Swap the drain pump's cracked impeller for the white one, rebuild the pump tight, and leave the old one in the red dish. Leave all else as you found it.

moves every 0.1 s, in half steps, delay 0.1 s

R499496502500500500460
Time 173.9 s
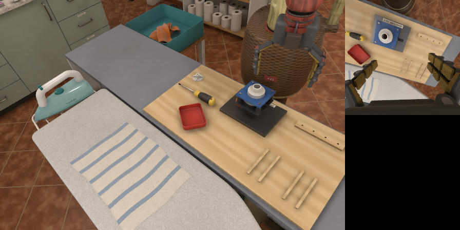C548 R566623382499600500591501459132e599510473

R492500508500508500460
R481504517500520500460
R464510531500540500500
R449514543500558500460
R436518552500572500460
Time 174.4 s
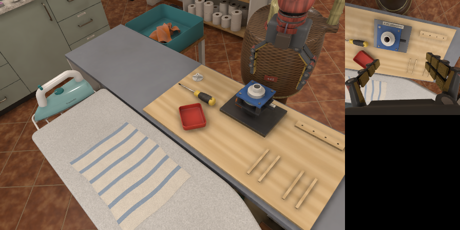C548 R562624385499600500585501447123e598510474

R430522558500580500460
R428522560500584500460
R428522560500584500460
R428522558500584500464
R428524558500584502500
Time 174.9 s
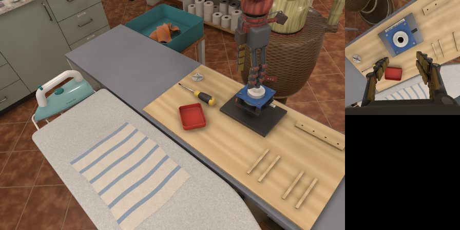C548 R544630400500600500524500403074e592510478

R424532561502584501500
R423542564502584501500
R421564564500580500500
R422584562500570502500
R430600558500558502500
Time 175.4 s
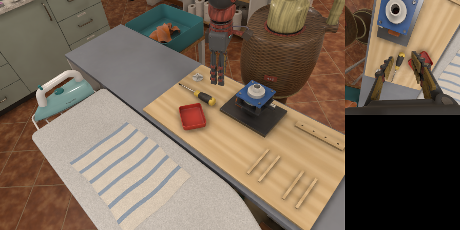C548 R524642415501600499454500411051e583512479

R440604549500544502500
R456588539500530502500
R472564527500520502500
R485532514500510502500
R496512507500504502500
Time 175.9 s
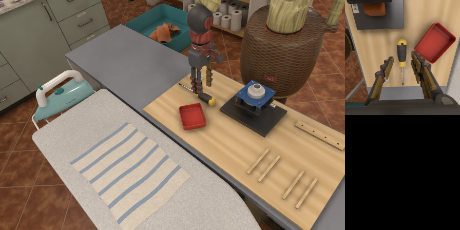C548 R512663425501600500430501429051e569521475

hold
hold
hold
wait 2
R504494501
hold
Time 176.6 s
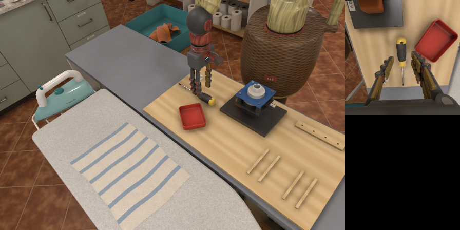C548 R511665425500600500429500430051e568522475

R504494501
hold
hold
R508512498500500500492
R515528492
R515546492
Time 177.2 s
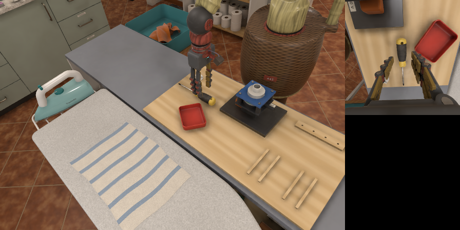C548 R512665425500600500429500430051e568522474

R509550496
R504542501
R503526503
R500506502499500502500
R502500501
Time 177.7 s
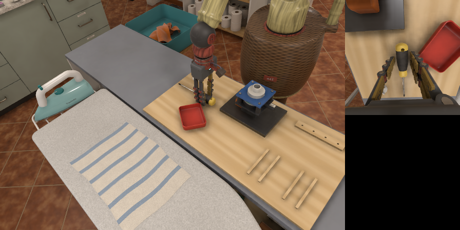C548 R513676424501600500429501430043e564527470

hold
R502496500500500500485
R502496500
hold
hold
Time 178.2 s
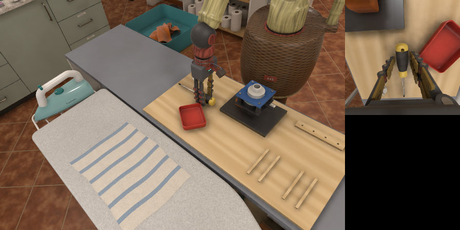C548 R513676424500600500429500430043e564527470

hold
hold
hold
hold
R502496501500500500496
hold
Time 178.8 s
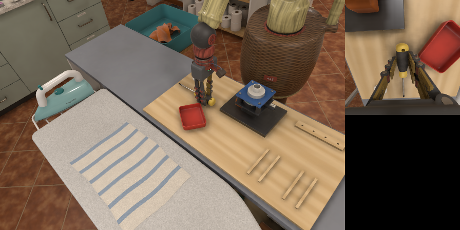C548 R513677424500600500429500430032e564527470

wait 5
R502476501
R502450501
R502412501
R506386501
R516368488498500499500
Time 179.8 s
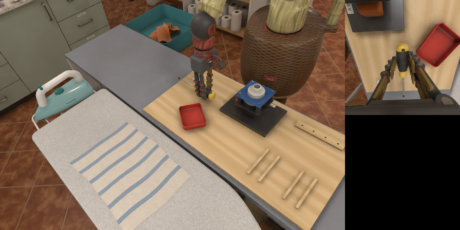C548 R513665424500600499429499430032e568523473

R532368472497500497500
R559392445494498491500
R582420423491498490500
R597452407488500486500
R604470401488500486500
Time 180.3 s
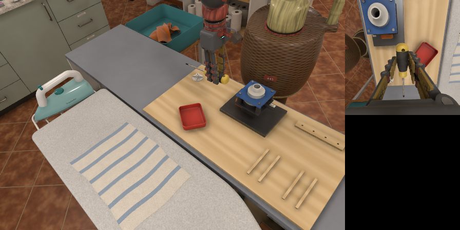C548 R526640412504600495429499430032e581513480

R606482401486500485500
R606484401486500485500
R606482401484500485500
R606482401484500485500
R606482401484500485500
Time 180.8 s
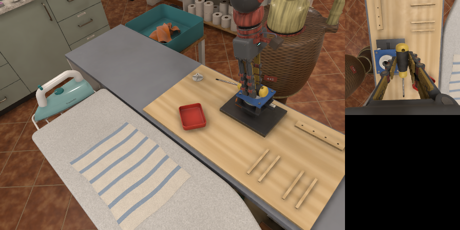C548 R549636389514598485429500430032e588513475

R606482401486500485500
R605482399486500485500
R604486401484500485500
R599500406481500482500
R587520417478500478500
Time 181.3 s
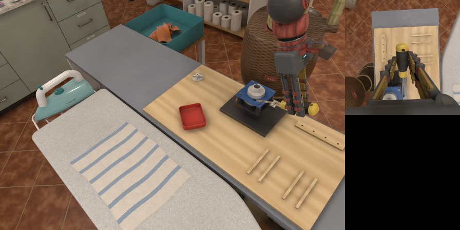C548 R577632362526593473429500430032e593515466

R557554445473500474500
R525582476473500474500
R500580500478502478500
R490562511487502487500
R486548518
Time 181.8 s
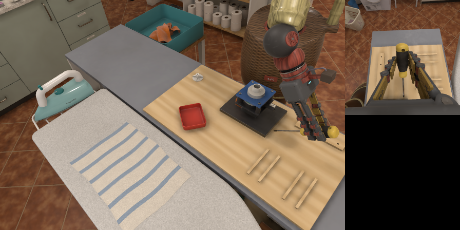C548 R587647352543580457429500429032e590524457

R484538520
R480510521506500509500
R479482526516500515500
R473458531524500523500
R465454541529500528500
